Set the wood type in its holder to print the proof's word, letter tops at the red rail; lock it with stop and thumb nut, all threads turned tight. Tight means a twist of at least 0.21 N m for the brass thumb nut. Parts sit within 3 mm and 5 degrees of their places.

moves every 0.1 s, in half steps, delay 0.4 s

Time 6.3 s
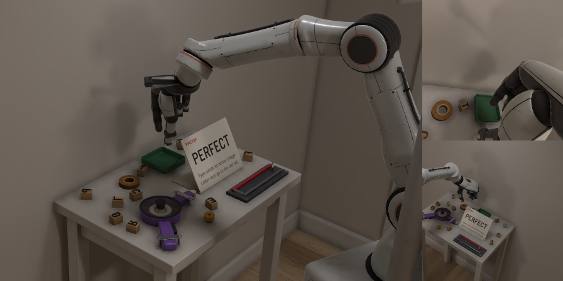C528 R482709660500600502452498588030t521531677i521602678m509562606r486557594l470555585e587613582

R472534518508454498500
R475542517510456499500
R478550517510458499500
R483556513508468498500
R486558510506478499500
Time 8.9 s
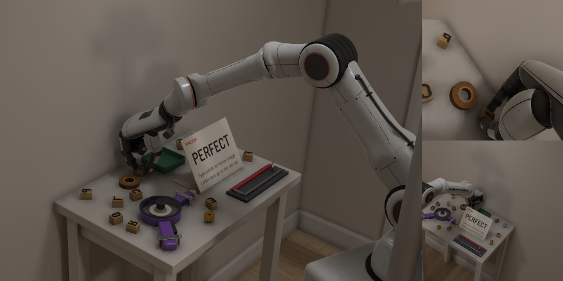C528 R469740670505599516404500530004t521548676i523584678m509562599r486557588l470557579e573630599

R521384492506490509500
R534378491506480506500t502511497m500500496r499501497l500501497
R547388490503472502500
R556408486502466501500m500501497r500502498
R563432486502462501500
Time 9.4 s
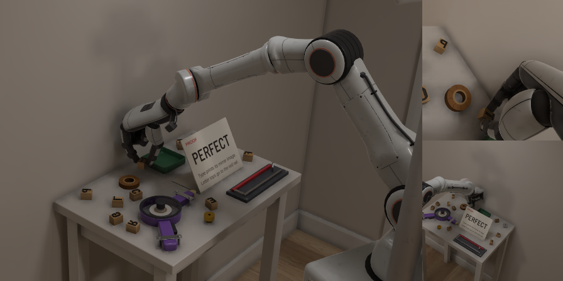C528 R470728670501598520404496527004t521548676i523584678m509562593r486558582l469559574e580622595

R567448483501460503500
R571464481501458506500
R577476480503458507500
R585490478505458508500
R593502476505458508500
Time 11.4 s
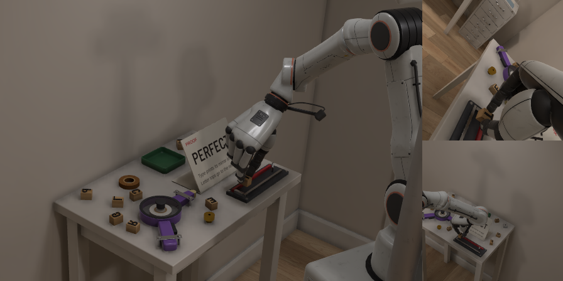C528 R539731650484598512437499422000t523555674i524577675m509563589r486560579l469559572e606611595

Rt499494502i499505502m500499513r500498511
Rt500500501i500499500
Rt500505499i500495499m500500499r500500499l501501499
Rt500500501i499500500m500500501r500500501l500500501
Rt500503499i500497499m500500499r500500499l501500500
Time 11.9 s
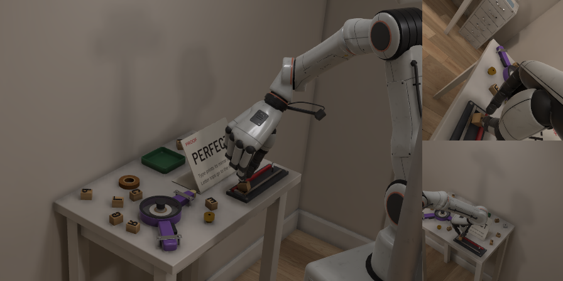C528 R539731650485598512437499422000t522552676i523581678m509562603r486557592l470555583e606611595

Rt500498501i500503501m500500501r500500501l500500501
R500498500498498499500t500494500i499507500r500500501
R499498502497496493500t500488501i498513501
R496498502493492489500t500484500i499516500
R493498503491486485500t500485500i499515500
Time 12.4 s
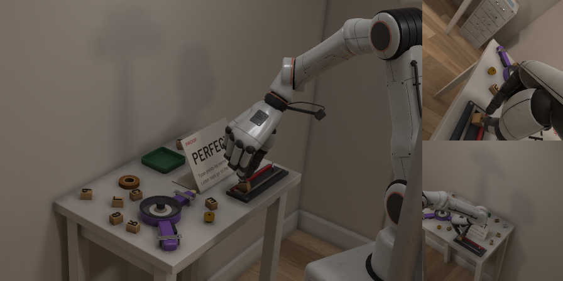C528 R539731650485598512437500422000t521553676i523579677m509562604r486557593l470555584e606611595

R492498505489484484500
R491498506489484484500
R492500505490484482500
R493500503490486482500
R493498503491488485500
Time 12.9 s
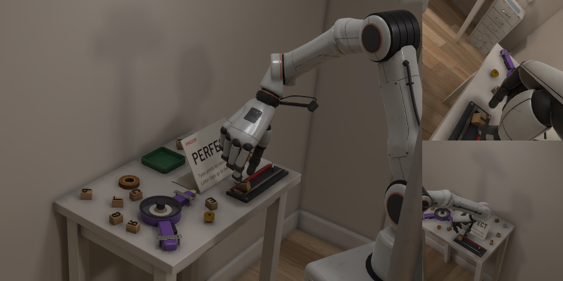C528 R538731651495600504445501417025t521534676i522599678m509562605r486557594l469556585e601616601

R494498501493490489500
R497498501494492491500
hold
R500500500
R501500498501500498500
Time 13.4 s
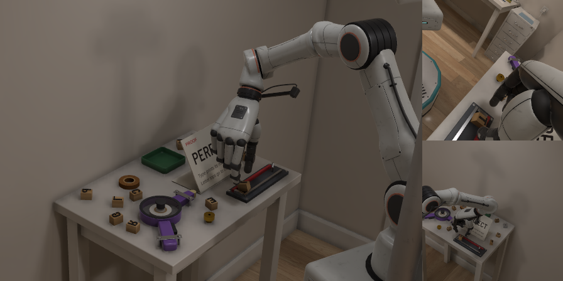C528 R537730652510599495456500410027t521532676i521600678m509562605r486557594l469556585e593623608

hold
hold
hold
R503508499t500503500
R506518499t500508500i500494500
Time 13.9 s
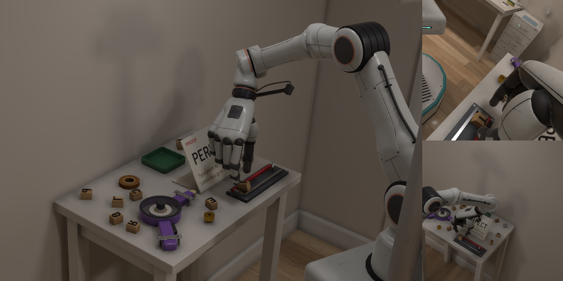C528 R537730652512599495457501410027t521532676i521600678m509562605r486557594l469556585e591625610

R508524498498500499500t500513500i500489500
R506522499t500511500i500489500
R504518500t500510500i501489500
R504512498t500499500i500498500
Rt500503499i500496499m500500499r500500498l501500499
R501500498t501508497i501492497m500500496r500500496l501500496
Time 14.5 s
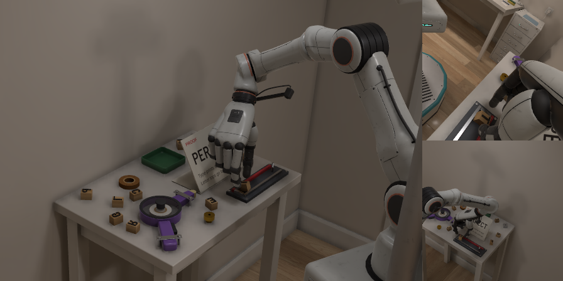C528 R537735651513599494457500410014t521542677i522593678m509562605r486557594l469556585e590626611

Rt501514496i502487496m500500495r500500496
Rm500500495r500500496l501501496
Rm500500495r500500496l501501496
Rm500500496r500501496
Rm500500496r500501496l500501497
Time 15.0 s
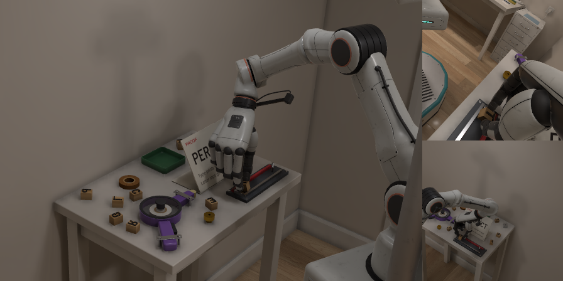C528 R538737651513599494457500410004t522548676i522585677m509562603r486557591l470556582e590627612

R503492499502502501500m500500496r500501496l500501497
R504486498502504504500
R507484497507510511500m500500496r500501496l500501497
R509484496512518519500m500500496l500501497
R513486494514522526500
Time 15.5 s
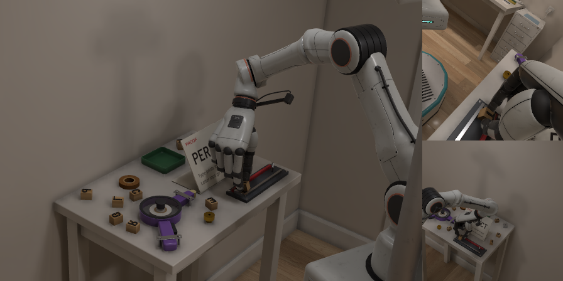C528 R538737651513599494457500410004t521548676i523585677m509562596r486558585l470557577e590626611

R513490494516522527500m500502498r499502498l500501499
R513494494514522526500
R511496493514520523500
R508498495509512515500
hold
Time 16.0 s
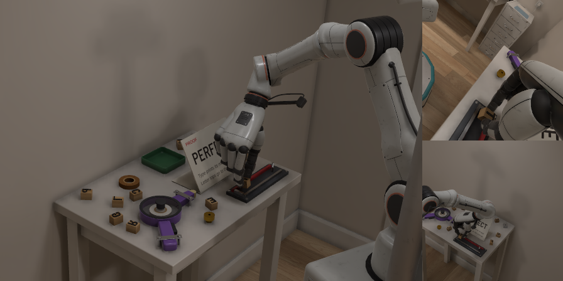C528 R538734651497600503445501416004t521549676i523585677m510562590r486559581l469559573e600616602

R502498501
hold
hold
R499502497502498501500
R497504498
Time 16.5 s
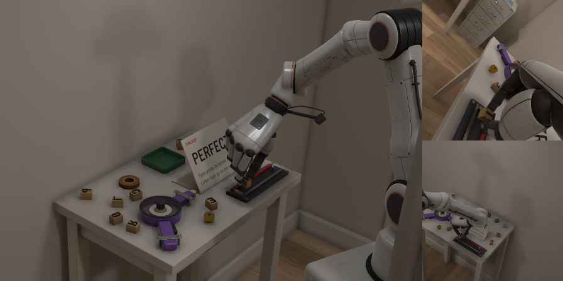C528 R539734650484598512436499423004t521549676i523585677m510564589r485560580l469560572e606612596

R498508499
R500508500
R501510498
R501508498
R500508496
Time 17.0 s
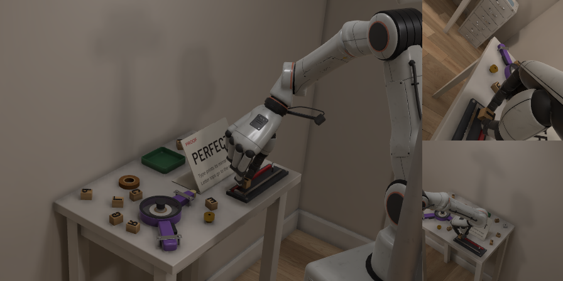C528 R539734650484598512437499423004t521549676i523585677m510564589r485560580l469560572e605612597

R497506493
R497508493
R500510496
R501498498
Rt502512497i501491498r500501499
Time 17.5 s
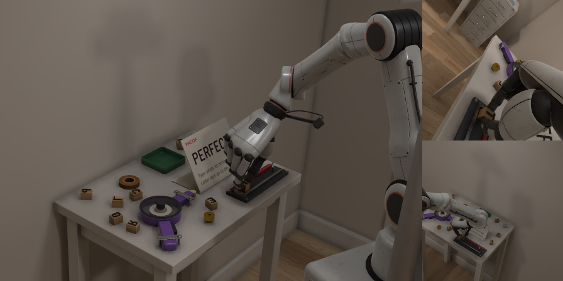C528 R538737650484598512437499423004t521549676i523585677m510564589r485560580l469560572e604613598

hold
hold
hold
hold
R501500498t501508498i501492498
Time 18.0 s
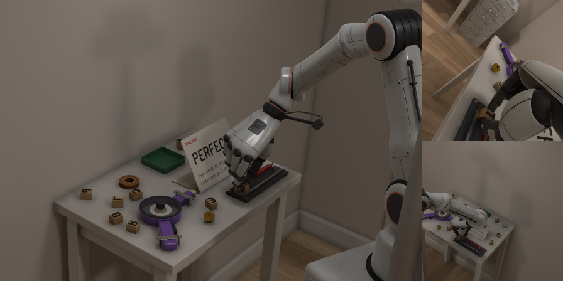C528 R538737650484598512437499423004t521549676i522585677m510564589r486561579l469560572e604613598

Rt500502499i500498499
Rt500499500i500501500
R501496498t500499500i500501500
R501494498t500498500i500502500
R503492499t500498500i499502500
R503480499t500493500i499507500m500500503r500499502l500499502
R499468497501500503500t500487500i499512500m500498506r500498506l501497504
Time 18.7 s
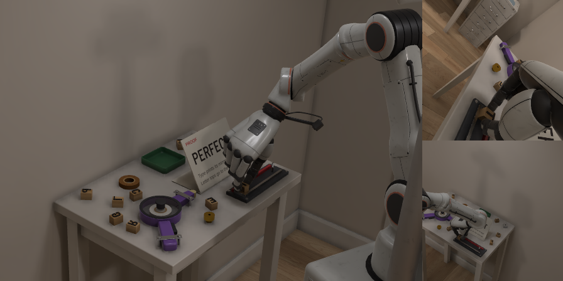C528 R538738649484598512437499423007t521547676i522586677m510564589r486561579l469560572e604613598

R492464486505502508500m499498511r500498505l501497508
R479470470510504514500i500507500m499500507r500498509l501499505
R449474453513508517500t500497501m499502505l500500503
R419478444508510517500m500500503r500499506l500500502
R396482451501510510500m500500503l500500502
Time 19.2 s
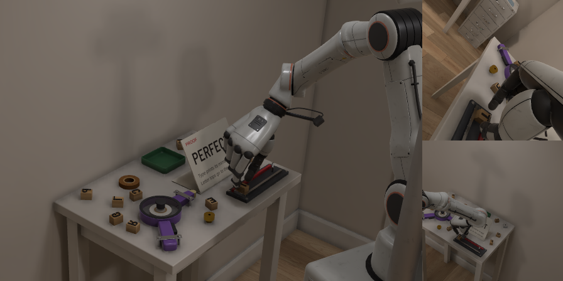C528 R537733649482598513436499423021t521537676i521596678m510563594r486559583l469557575e606611594

R387488466492508505500m500500503r500500503l501500502
R381494482487506499500m500500503l501500502
R383498494483506494500l501500502
R388500500482506491500m500499502l500499502
R398502504484508488500
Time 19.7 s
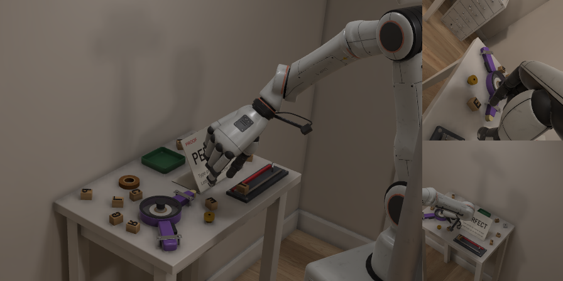C528 R517727638473594520431496428028t521532677i522601678m509563602r486557592l469557581e604609586

R408502508487508487500l501499501
R415504507489508488500
R420508511490510489500
R427510511493510489500
R442514509496508491500
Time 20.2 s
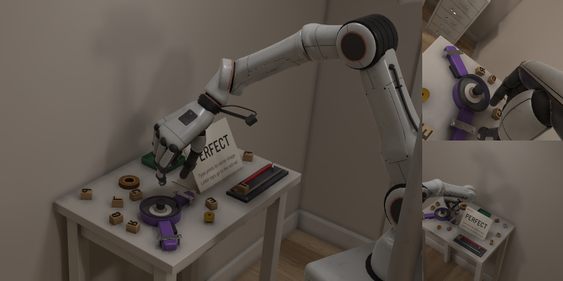C528 R487727636486599507425494434028t521532677i522601678m509562605r486557594l469556584e584620597

R461516506498506492500
R481510504499504497500
hold
R502496501501502503500
hold
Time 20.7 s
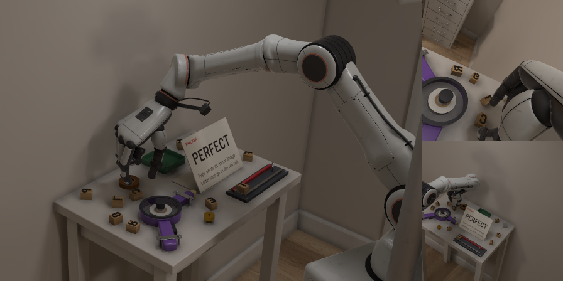C528 R469730638500600500420500440028t521532677i522601678m509562605r486557594l470555584e569635603

hold
R506512499500494500500t500504500
R507526497500488500500t500506500i500497501
R507536497500490500500
R504534498500494500500i500496500
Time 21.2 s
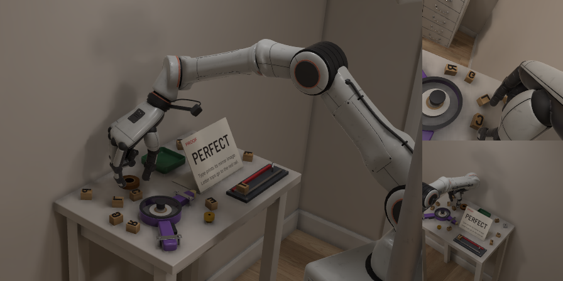C528 R467731639500600500419500441028t521532677i522601678m509562605r486557594l470555584e569636603

R503524499t500502499i500497499
R503512499t500500499i500496500
R503504499t500499500
hold
hold
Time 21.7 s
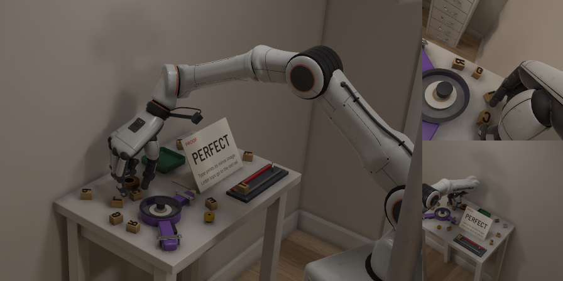C528 R468739638501600500423500436021t521538677i522598678m509562605r486557594l470555584e566640605

hold
Rt500503500i499495500
Rt500505500i500493500
Rt500505500i500493500
Rt500505500i501494499
Rt500505500i500497499
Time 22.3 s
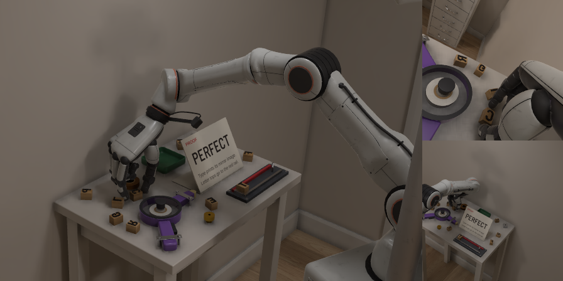C528 R468740638501600500423500436019t521538677i522595679m509562605r486557594l470555584e566640605

Rt500503499i500494498
Rt501507498i501490498m500500496r500500496l500501497
Rt501511496i502487496l501500496
Ri502488497m500500495r500500496l501501496
Rt501513497i502488497m500500495r500500496l501501496
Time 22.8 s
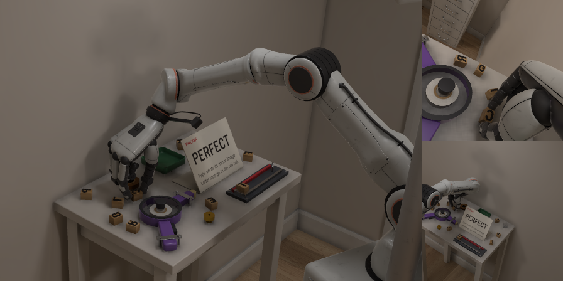C528 R468740638501600500423500436011t521542677i522588678m509562605r486557594l470555584e566640605

Rr500500496
Rm500500496r500501496l500501497
Rt501512497m500500496r500501496l500501497
R503490499501500503500
R507458500502502508500m500500496r499501496l500501497
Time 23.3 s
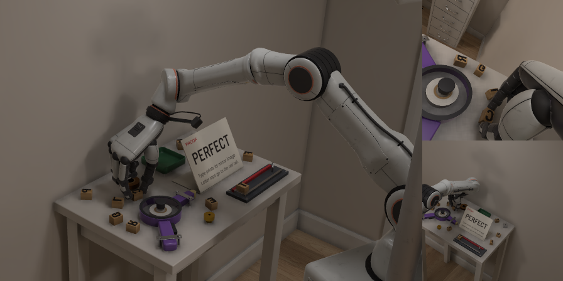C528 R468740638501600500423500436010t521543676i522587679m509562598r486557587l470557578e566640605

R518424502503504514500m500500496l500501497
R533408504502510523500
R545416507501516529500m500501497r500502498
R555432511498520529500
R557450510500524526500
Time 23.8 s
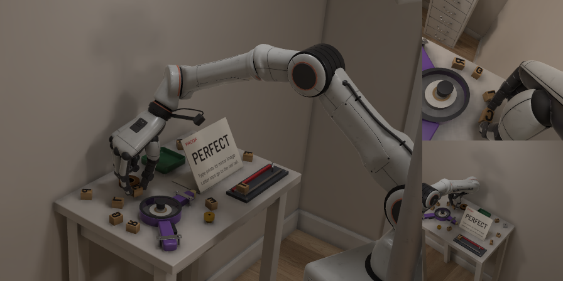C528 R469732639495600501423497437010t521543677i522587679m509562592r486558582l469559574e571634603

R564466512500530522500m500501499r499502499
R571474512503536518500
R583482515505542510500
R595490515502548504500
R609502519496554495500
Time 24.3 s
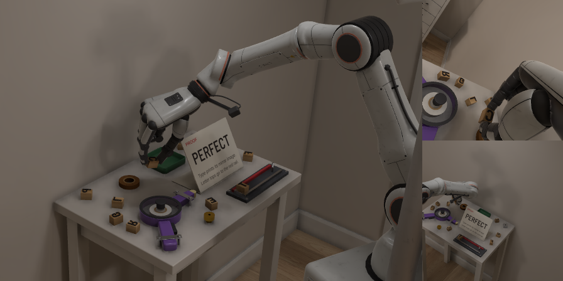C528 R481715641469595506414475454011t521543677i522587679m509564589r486560580l469559573e592615593

R620514524491560487500
R618524527485560483500
R609530526481558481500
R593534526480552483500
R578532523482546484500
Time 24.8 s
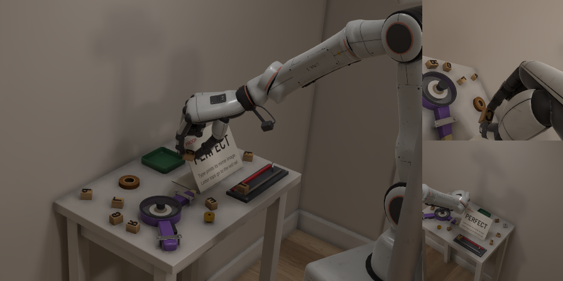C528 R511715648476595519404474505011t521543677i522587679m509564589r485561580l469559572e612605575

R567534521482540484500
R558536520484538488500
R547538516486532489500
R535536513489522491500
R519522507495512492500
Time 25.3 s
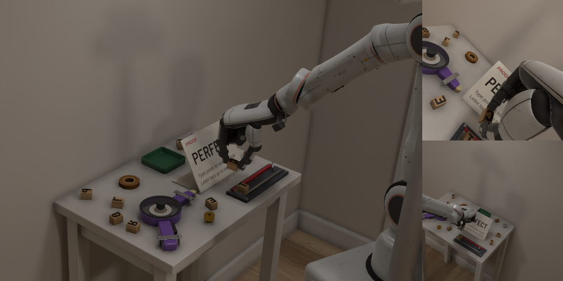C528 R534724653493599508412491547011t521543677i522587679m509564589r485561580l469559572e618603569

hold
R500500500
hold
hold
R502502501
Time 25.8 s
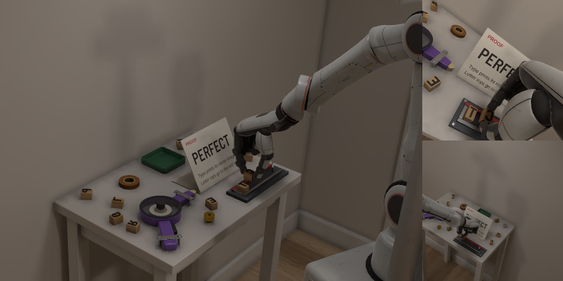C528 R542731655500600500422501563011t521543677i522587679m509564589r485561580l469559572e617604572

R502506501501502498500
R502508501
R501508498
R501510498
R501510498
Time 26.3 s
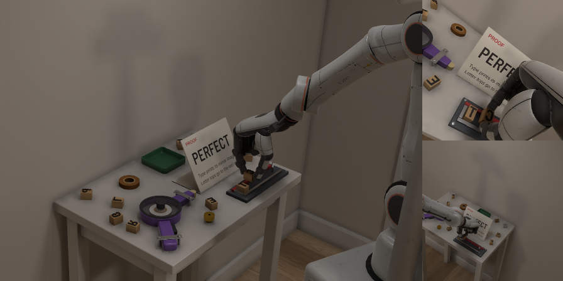C528 R542732656501600500423501564011t521543677i522587679m509564589r485561580l469559572e616604572

R499510497
R499508494
R497508493
R497508493
R499508494
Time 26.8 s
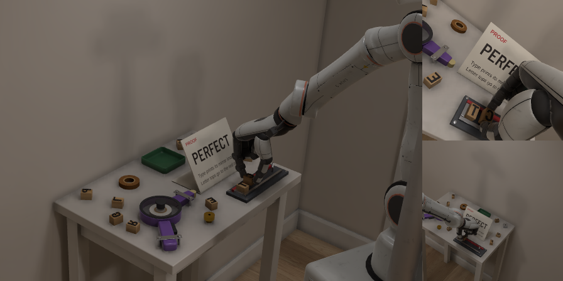C528 R542735655502600500423501564011t521543677i522587679m509564589r485561580l469559572e615604574

R499508494t502512497
R499510497
R501512498
R504514498
R504498498
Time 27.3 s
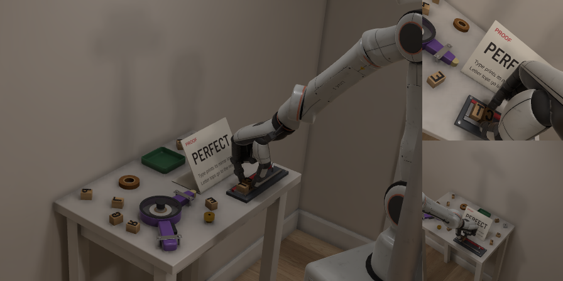C528 R541737654501600500423501564011t521543676i522587679m509564589r485561580l469559572e614604575

hold
hold
hold
hold
hold
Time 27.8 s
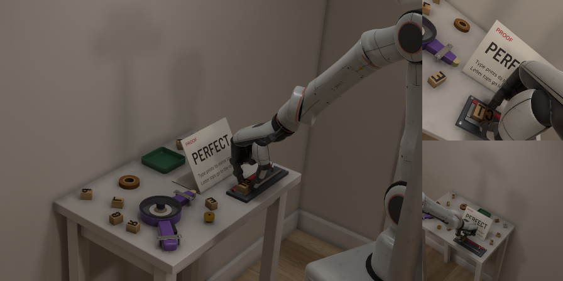C528 R540738654501600501423501564011t522543676i522587679m509564589r485561580l469559572e614604575

hold
R500500500
R500502500
R502506501
R502508501
R501498498
hold
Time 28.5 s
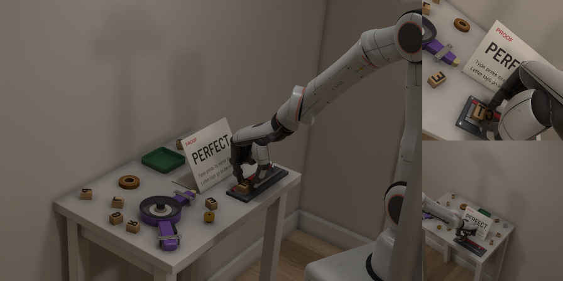C528 R540738654501600500423501564011t522543676i522587679m509564589r485561580l469559572e613604575

hold
R502500501
hold
hold
R503500499t501509498i501490497
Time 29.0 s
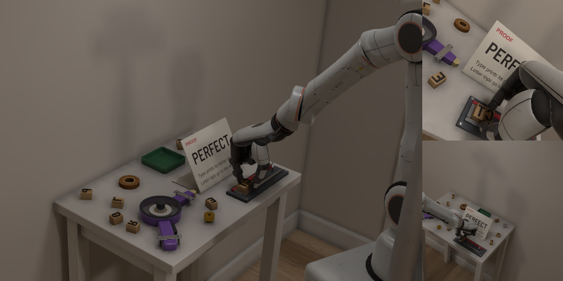C528 R540738654501600500423501564011t522543676i522587679m509564589r485561580l469559572e614604575

Rt500503499i500497499
Rt500499500i500501500
Rt500499500i500501500
R502496501t500498500i500502500
R500492500t500498500i499503500
R500480500t500494500i499507500m500499502r500499502l500499502
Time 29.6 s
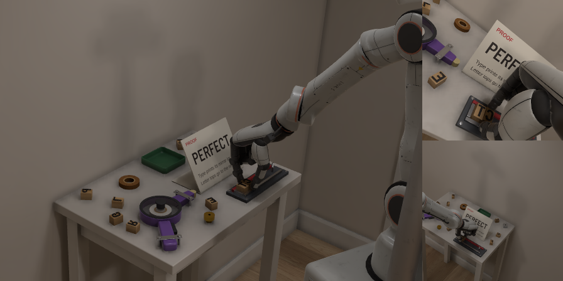C528 R540738654501600500423501564013t522542676i522588679m509564589r485561580l469559572e613604575

R500466500t500492500i499510500m500500503r500500505l501497504
R499444502504502505500t500494500i500508499m500498510r500497508l501497507
R498426503512504507500t500499500i500504499m500499506r500499504l501499505
R491414511515506510500t500501500m499499510r501496506l500500503
R483412523517508511500m499500508r501497505l501500502
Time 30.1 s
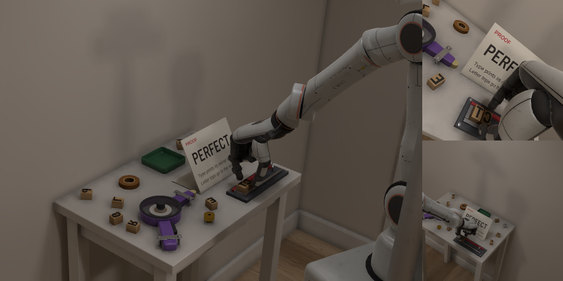C528 R540732654501600501423500564025t521534677i521597679m509564591r485560583l469557576e615604573

R478424531514510509500i500499500l501500502
R475442532512512507500i500499500r500500503l501500502
R473452535511514509500m500500502l500500503
R472460537507514511500r499501502
R470466543504514512500l500500502
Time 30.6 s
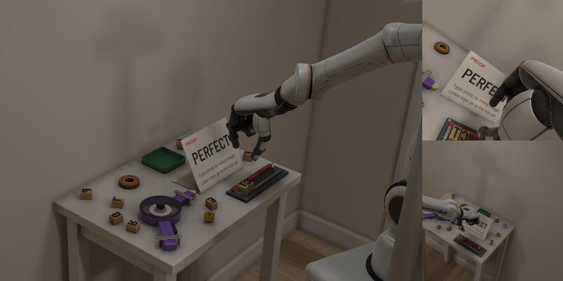C528 R537712659494599514428486568025t521534677i521600678m509562604r486556591l470556581e623603561

R468470546503514514500
R466476550501514517500
R464482557500516519500
R455490575496520521500
R446498589491522522500
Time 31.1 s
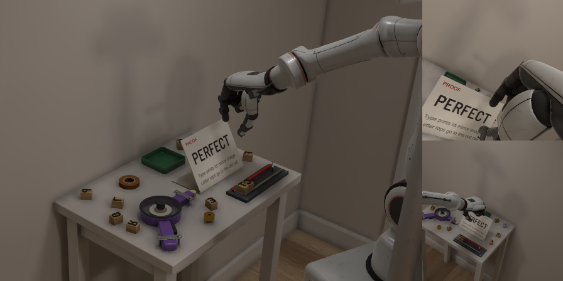C528 R528702671486597521440475576025t521534677i522600678m509562605r486557594l469556584e620603565

R444514595488522523500
R446528596484524521500
R452546590482522517500
R459560583481520514500
R467582574481516512500
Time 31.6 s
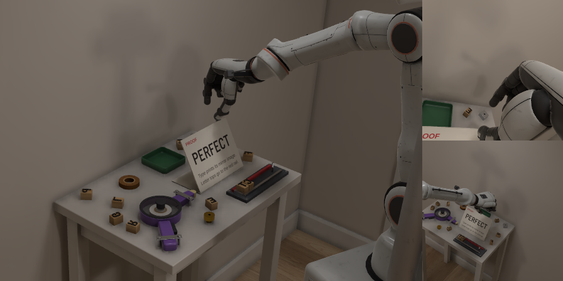C528 R512701691472595517460472587025t521534677i522600678m509562605r486557594l469556584e607607581

R476594556484512506500
R488594537486508503500
R497578519491506499500
R505544508
R504514500
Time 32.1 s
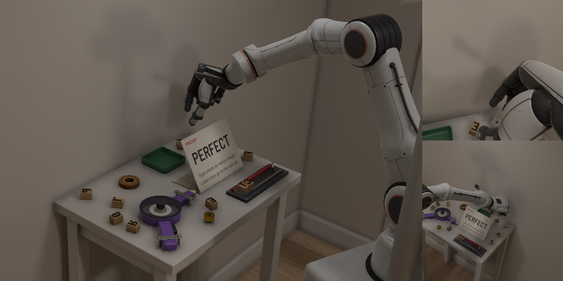C528 R499721710465594503476488596025t521534677i522600678m509562605r486557594l469556584e591621604

R504498500502500501500
hold
R503500499
R501502498t500501500i500498500
R495512497t500504499i500497499m500500499r500500499
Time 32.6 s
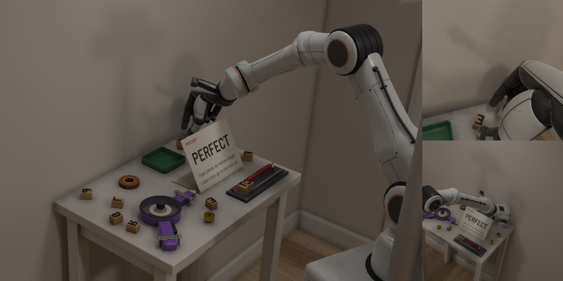C528 R498732712465594500479492597025t521534677i522600678m509562605r486557594l469556584e587626609

R488522497t500501500i500499500m500500501r500501500
R485530498500498500500t500503500i500497500m500500499r500500499
R488528500t500506499i500494499m500500497r500501496l501500497
R493522500t500499500i499500500m500501500r501500500l501499501
R496512500r500500501
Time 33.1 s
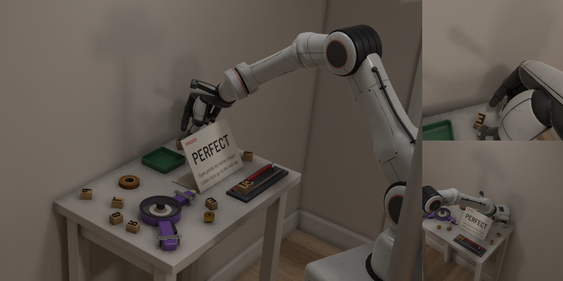C528 R497735712465594500479492597022t521536676i522598677m509561605r486557594l469556584e586628610

R500504500m500500503
hold
R503498499
hold
Rt500503500i500498500
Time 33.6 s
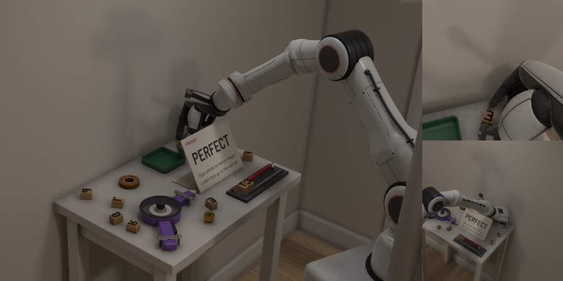C528 R495741712465594500478492597023t521536676i521598678m509562605r486557594l470555585e584631612

Rt500508500i500492500
Rt500512500i501488500
Rt500502500i500495500
Rt500503499i500496499m500500499r500500499l500501499
Rt501507498i501493498m500500496r500500496l500500497
Rt501511497i501491497m500499495l501500496
Rm500500495r500500496l501501496
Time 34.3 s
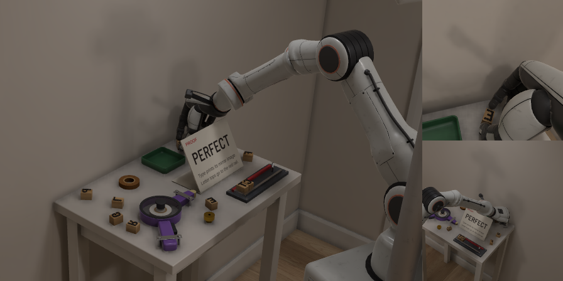C528 R495741712465594500478492597011t521544677i522590678m509561606r486557594l470555585e584631612

Rt501510498i501491498m500500495r500500496l501501496
Ri501491498m500500495r500500496l501501496
Rm500500496r500501496
R503492499m500500496r500501496l500501497
R505462496503500502500m500500496r500501496l500501497
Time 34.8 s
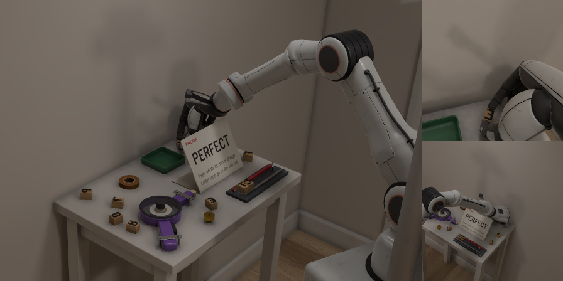C528 R495741712465594500478492597009t522545676i522589677m509561600r486557589l470556580e584631612

R508426491508498505500m500500496r500501496l500501497
R516396482512494503500m500501496l500501497
R527386472516492501500r499502498l500501498
R536388459518488497500
R543396447519486493500m500502499r499502499l500501499
